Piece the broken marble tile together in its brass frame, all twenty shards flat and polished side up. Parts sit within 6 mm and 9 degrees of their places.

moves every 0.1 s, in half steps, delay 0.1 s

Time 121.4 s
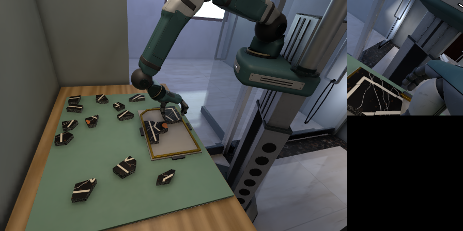C534 R509613421512598518597484520069t515503625i520592626m504581624e521493419

Rt500487499i496511498m502469458
hold
Ri499502499
Rm500499494
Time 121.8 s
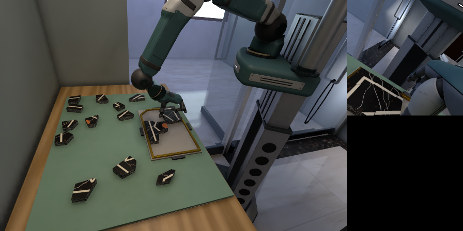C534 R509613421512598518597484520071t515489623i516605624m506544582e521493419

Rm500500495
R494492499503504505500
R482478496509512514500
R467472492515522524500t501516501i500489500
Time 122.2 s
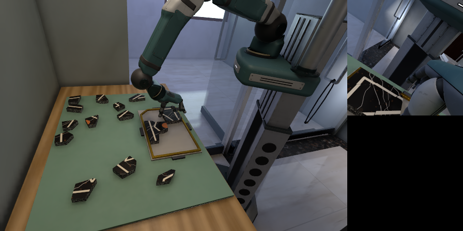C534 R508612420510598520598486517069t515488623i515601625m506543574e522490420

R453478489519534533500
R444484487521542540500i500490500
R442488484519546542500t500511500i500491500
R440490486517548541500t500505500i500496500
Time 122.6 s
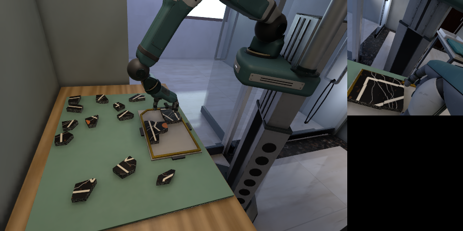C534 R499608419495595531600507495048t516503624i515590625m506543574e523487420

R440494486515552541500t500505500i500497500
R437498487512554538500t499500500i500501500
R437498487510554537500t500504500i500497500m500500499
R439500490506556536500t500501500i500497500m500501500
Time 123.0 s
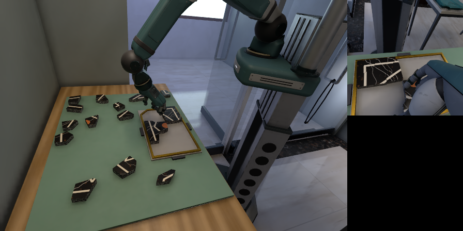C534 R484606416482586548581541458041t515509624i515586626m506543574e524485421

R439500490504556534500t500503500
R437500489500556533500t500499500i500501500m500500501
R437502489498556533500t500504500i500497500m500500499
R436502491495558532500t500499500i500499500m500499500
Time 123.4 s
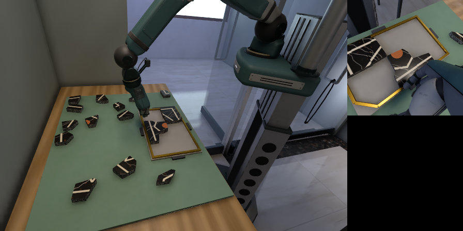C534 R472606414484580557549557434038t515511624i515584626m506544574e523486422

R436502491493560531500
R436502493491560529500t500498500i500501500m500500501
R436504493487558528500
R438506493485558527500
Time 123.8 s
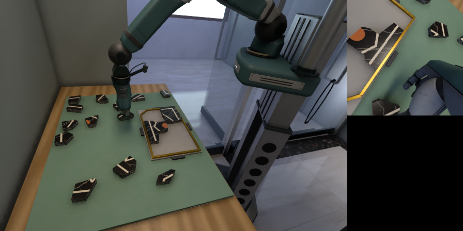C534 R458606412492580559503559419037t515511624i515582626m506543574e521488424

R438504493481558526500
R437506495479558528500
R439508496477556525500
R439510498474556525500
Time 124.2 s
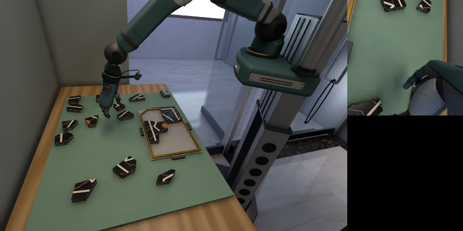C534 R445607410500587550457545422038t515510624i515583626m506544575e519492427

R441512498472554524500
R441514498470552524500
R443518499468550523500
R449528498470544522500
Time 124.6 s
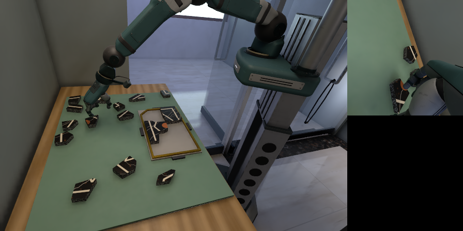C534 R432610409501595531422520441038t515510624i515583626m506544575e517497429

R463538499475532517500
R477534501485520511500
R492520500
hold
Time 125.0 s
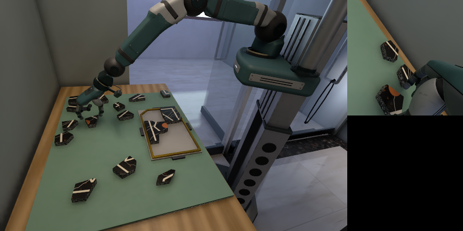C534 R423617408495599513408501460038t515510624i515583626m506544575e515505430

hold
R502500500500500500500
R502504500
R502510500
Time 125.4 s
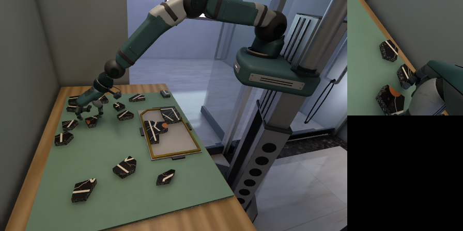C534 R423617408495599513408500461038t515510624i515583626m506544575e515506430

R500516500t500505500i500496500
R500516500
R500512500i500496500
Rt500504500i500495500
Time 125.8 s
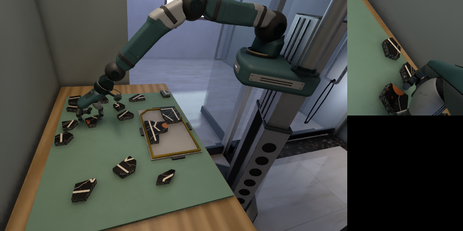C534 R423620408495599513408500461034t515513624i515580626m506544575e514508430

Rt500504500i500495500
Ri500494500
Rt500504500i500494500
Rt500504500i500494500
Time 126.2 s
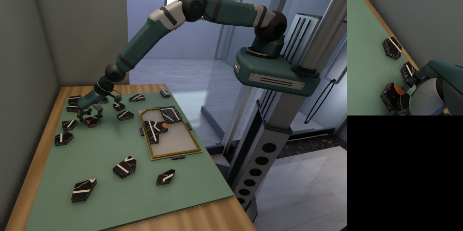C534 R423621408495599513408500461027t515517624i515575626m506544575e514509430

Rt500501500i500498500
R500500500t500505499i500494499m500500498
Rt501509499i501491498m500500497
R500500500496504499500i501490498m500500497
R500500502490512498500t500511498i501489498m500500497
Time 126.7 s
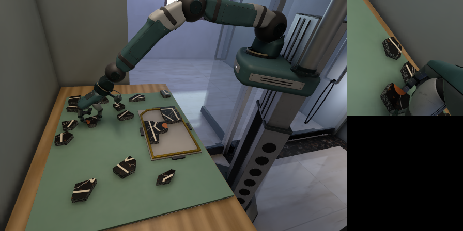C534 R423621408495599512408500461024t515518625i515572626m506544573e514509430

R499500504487520495500m500500497
R499500504483526494500t501512498i501489498m500500497
R499500504481528495500m500500497
R499500504480528497500m500500497
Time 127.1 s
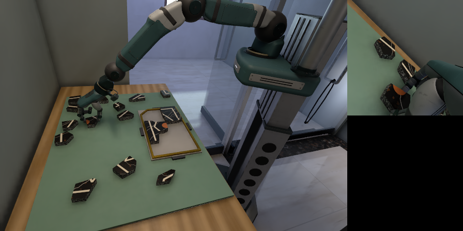C534 R423621408500600500402500479024t515519624i515572626m506544569e514509431

R499500506480528497500m500500497
R501500506480528497500
R501500504480528499500m500500497
R501500504479528501500
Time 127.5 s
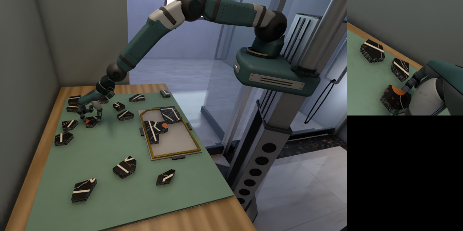C534 R423621408500599487400500497024t515519624i515572626m506544566e514509432

R501500504479528501500
R503500505477528503500m500501498
R503500505477526503500
R503500505478526505500
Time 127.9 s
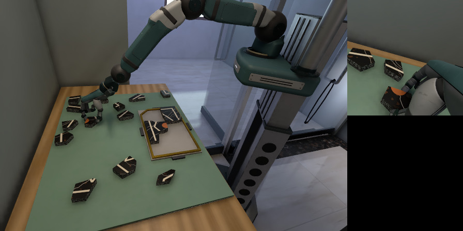C534 R423621408495596471402500518024t515519624i515572626m506544563e514508433

R503502505478524507500
R503502503475524509500
R503502503477522509500
R503502503480518507500
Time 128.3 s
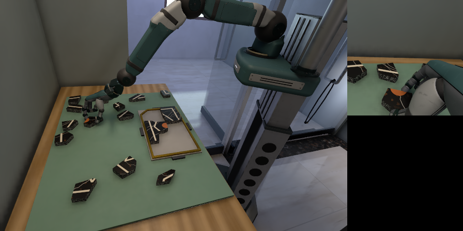C534 R423621408483589457407500536024t515520624i515572626m506545562e514507434

R503490503486514505500
R501466502493506502500
R512446501500500502500
R535438498503496503500
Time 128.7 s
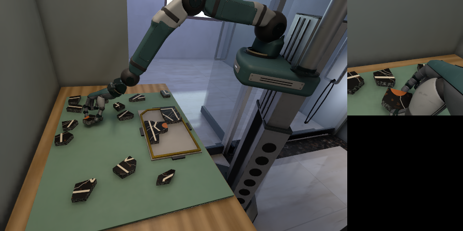C534 R423617409477584451410500543023t515520624i515572626m506545562e514505434

R563446494506492501500
R584464493508490502500
R596478492507488504500
R603486492507488504500
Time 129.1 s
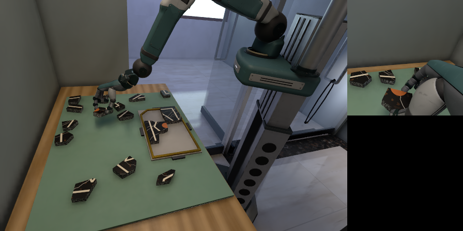C534 R438607408478586454407496537024t515520624i515572626m506545562e518489434

R602490494508486502500
R602494494510486502500
R602496494509486504500
R604498496507486504500
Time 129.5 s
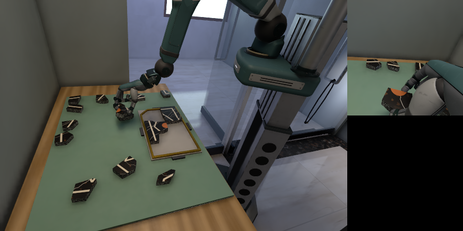C534 R460605408479588457404491528024t515520624i515572626m506545562e523479432

R603500498508486502500
R603502498507486504500
R601506497507486504500
R601508499507486504500
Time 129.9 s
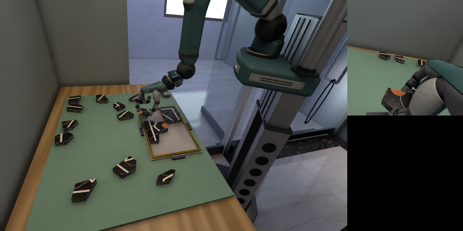C534 R482605408480590460403486518024t515520624i515572626m506545562e527475429

R600512501509486504500
R598516503507484504500
R586522502507486504500
R566528501505490503500
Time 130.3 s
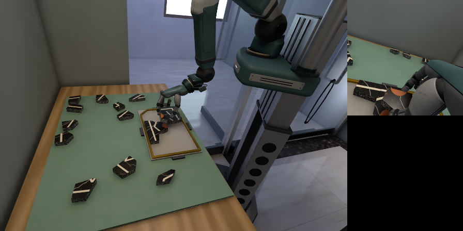C534 R503608409481591464402482506024t515520624i515572626m506545562e526478425

R541526501502494500500
R518514500
hold
hold
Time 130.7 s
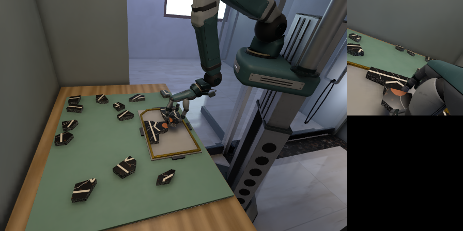C534 R510612410482592465402481502024t515520624i515572626m506545562e523486422

hold
R498502500498500501500
R498506500495502503500
R498512500
R498514500
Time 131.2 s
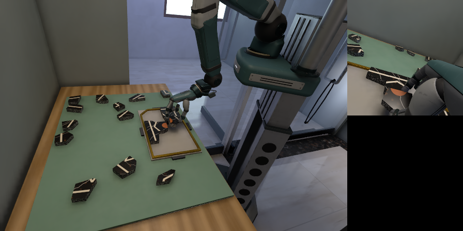C534 R510613409481591463402480504024t515520624i515572626m506545562e523487422

R500514500
R500514500
R500514500
R500514502
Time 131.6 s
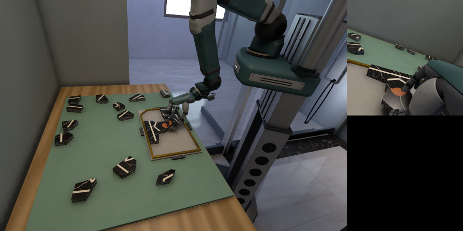C534 R510616409480591463402480504024t515520624i515572626m506545562e521491421

hold
R501506504502500500500t501508499i500491498
Rt500503500i500497500
Rt500499500i500501500
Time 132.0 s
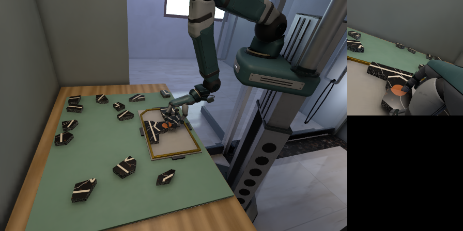C534 R510618410480591464402480504024t515519624i515571626m506545562e520494421

Rt500497500i501504500
Rt500496500i500505500
Rt500498500i500505500m500499502
Rm500499506
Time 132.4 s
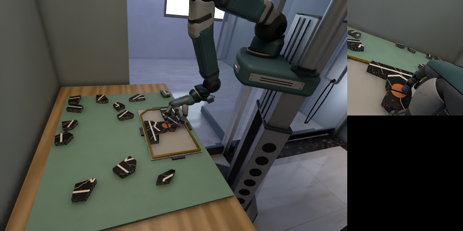C534 R510618410480591464402480504029t515516625i515576626m506545562e520494421

Rm500500507
Rm500501507
Rm500500506
Rm500499505
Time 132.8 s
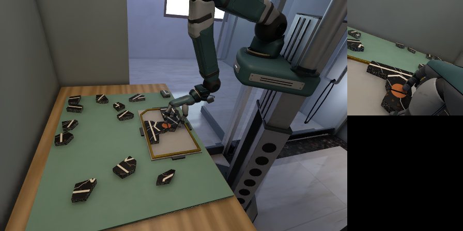C534 R510618410480591464402480504030t515516625i515578626m506544569e520494421

hold
hold
R497500503
R495500505502500500500
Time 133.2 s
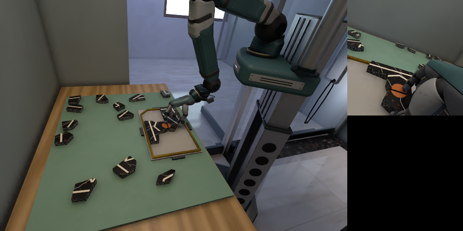C534 R509618410480591464402480504030t515516625i515578626m506543574e520494421

R494498507
R494498507502500500500
R497496503
R498492501t500501500
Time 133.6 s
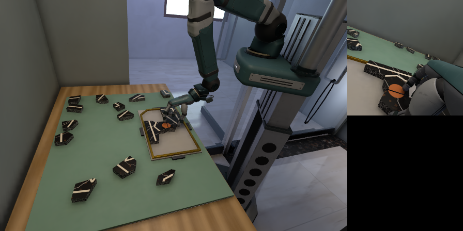C534 R508618411480592465402480503030t515516625i515578626m506543574e520493423

R493476502504498501500
R482460506508496502500t500496500i500504500
R454460514521490505500
R425470521535482510500
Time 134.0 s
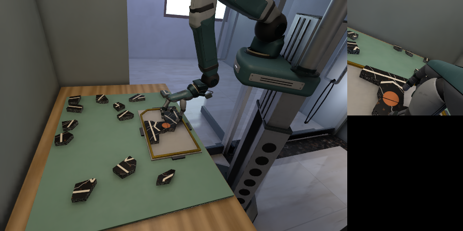C534 R505612412479593469402478500032t515514625i515580626m506543574e522487424

R409480530542478512500
R406488533545476511500
R405494537545476509500
R406496539545476509500
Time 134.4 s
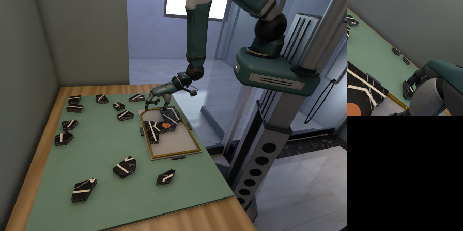C534 R486609419475597495406474476035t515512625i515582626m506543574e525477431

R408500540543474508500
R408504542543474508500
R409510544544474506500
R411514547544474506500
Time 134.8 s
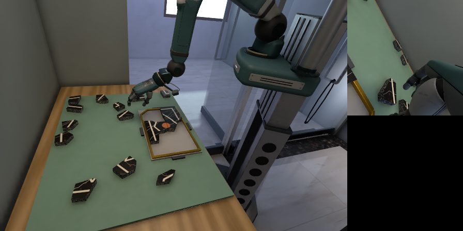C534 R463610430467591524416483449035t515512625i515582626m506543574e522479438

R415518548542474506500
R421524545540476505500
R440532535530482503500
R461536524520488501500
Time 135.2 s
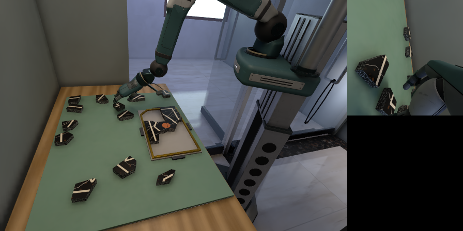C534 R447614439459581541425496434036t515512625i515582626m506543574e519485441

R483524512510494500500
hold
hold
R500498500
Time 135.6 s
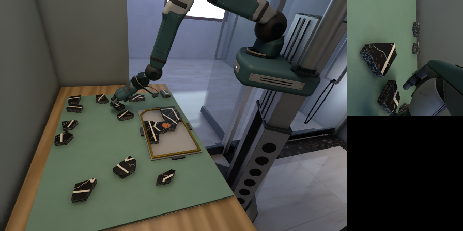C534 R444618441457579545428500431036t515512625i515582626m506543574e516491442

hold
hold
R500506500
R500514500t500506500i500495500
R499518498
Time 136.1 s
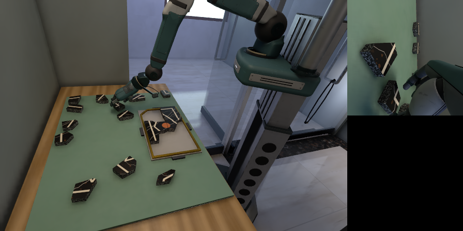C534 R444618441457579545428500431035t515512625i515582626m506543574e516492442

R499516498
R500510500t500504500i500494500
Rt500504500i500494500
Rt500504500i500494500
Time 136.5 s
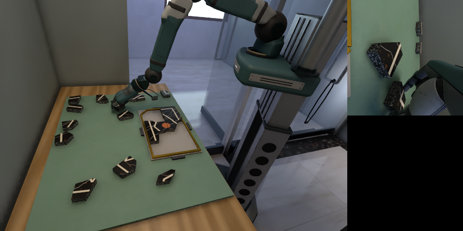C534 R444621441457579545428500431026t515518625i515575626m506543574e515495442

Rt500504500i500494500
Rt500501499i500497499
Rt500505499i500493499m500500499
Rt501510498i501490498m500500497
Rt500511498i501490498
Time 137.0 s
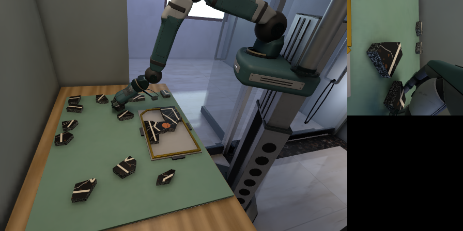C534 R444621441457579545428500431023t515519624i515571626m506543574e515495442

Rt500512498i501489497m500500497
R500498500493506494500m500500497
R498498501486514489500m500500497
R495496503481520485500t501512498m500500497
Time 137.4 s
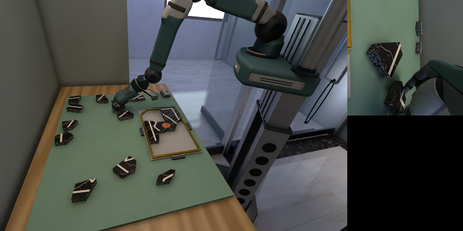C534 R444621441459580544427500432022t515520624i515570625m506543570e516494442

R495496503479522483500
R496496501479524485500m500500497
R496498501479526487500
R497498503479526487500m500500497
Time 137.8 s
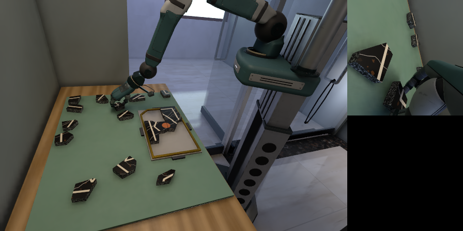C534 R443621441477591535416500446022t515520624i515570625m506543566e516492444

R497498503478528489500
R497498503478528491500
R497498503480528491500i502489498m500501498
R497498503479530493500
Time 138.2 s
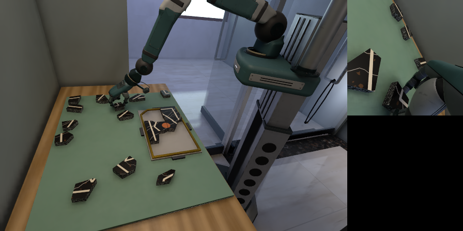C534 R443621441491597523406500465021t515520624i515570625m506543564e516492445

R499498504479530495500
R499500504479530495500
R499500504478530497500
R499500504480530499500
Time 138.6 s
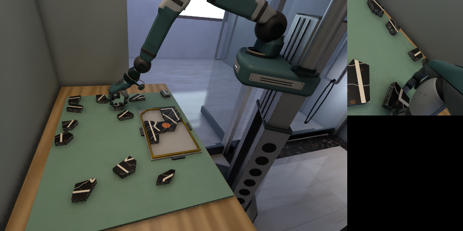C534 R443621442498600510401500484022t515521624i515570625m506544563e516492446

R501500506480530499500
R501500506480530499500
R501500504479530501500
R501500504479530503500
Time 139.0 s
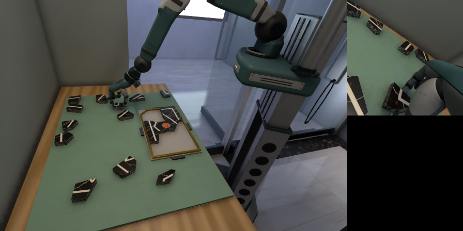C534 R443621442499600492400500509022t515521624i515570625m506544563e516492448

R501500504478530505500
R503502503478528505500
R503502503478528507500
R503502505477528509500
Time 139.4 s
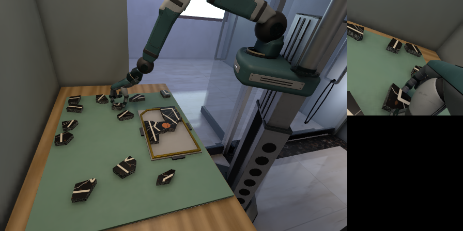C534 R443621442494597479404500528022t515521624i515570625m506544563e516492449

R505502505477528509500
R505502503477526511500
R505502503478526513500
R505502503478524515500
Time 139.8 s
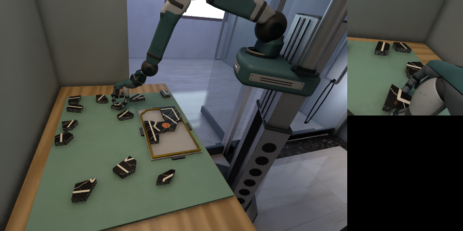C534 R443621442479591464413500550022t515521624i515570625m506544563e515494450

R503504503478522515500
R503504503478520515500
R504498501482516514500
R502476500490510508500
